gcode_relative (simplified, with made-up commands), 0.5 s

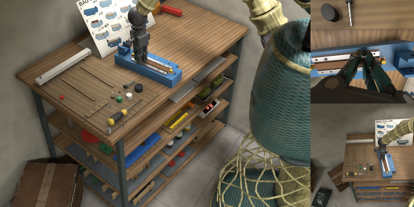R 645 -397 85, -4 -3 -100, 53 -85 0, 15. Base. Camera 601 1130 1276, -1 -71 -70, -100 1 0

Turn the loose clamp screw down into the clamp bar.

G91 G1 X5.9 Y-3.9 Z-0.4 A0.0 B0.0 C51.2 S14.7
